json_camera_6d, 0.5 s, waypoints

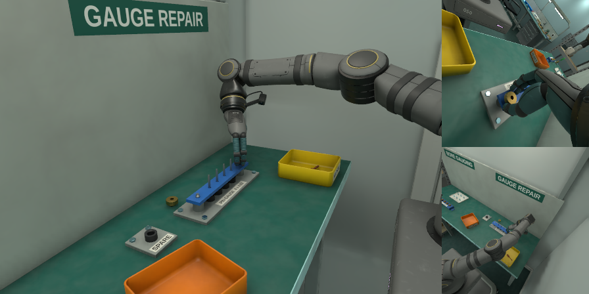R 46 26 762, 3 94 34, -4 34 -94, 30, tips 12 18 104, 20 60 105, 6 61 105. Base. Camera 1142, -3 -94 -35
{"arm": {"position": [0.046, 0.026, 0.762], "rotation": [0.999, -0.018, -0.048, -0.039, 0.344, -0.938], "gripper": 0.030, "thumb": [0.012, 0.018, 0.104], "index": [0.020, 0.060, 0.105], "middle": [0.006, 0.061, 0.105]}, "base": [0.000, 0.000, 0.000]}

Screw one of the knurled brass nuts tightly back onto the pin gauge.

{"arm": {"position": [0.046, 0.026, 0.762], "rotation": [0.970, 0.052, -0.238, -0.241, 0.342, -0.908], "gripper": 0.014, "thumb": [0.013, 0.030, 0.102], "index": [0.019, 0.052, 0.104], "middle": [0.005, 0.053, 0.103]}, "base": [0.000, 0.000, 0.000]}
